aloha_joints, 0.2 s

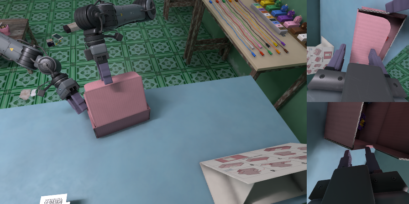R joints 41 46 -91 99 15 -32 -40, 541 -136 75, 76 33 -56, 40 44 81, 37. L joints 30 5 -48 98 -3 -94 -37, 551 -18 221, 55 3 -84, -83 -4 -55, 60. Torso joints 495. Base. Camera 1069 -79 748, -54 27 -79, 38 92 6
[0.531, 0.079, -0.842, 1.713, -0.045, -1.641, -0.639, 0.64, 0.716, 0.808, -1.580, 1.720, 0.259, -0.554, -0.694, 0.40, 0.495, 0.000, 0.000, 0.000]

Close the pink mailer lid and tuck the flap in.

[0.516, 0.067, -0.827, 1.661, -0.051, -1.609, -0.648, 0.64, 0.712, 0.798, -1.586, 1.702, 0.247, -0.560, -0.694, 0.38, 0.494, 0.000, 0.000, 0.000]
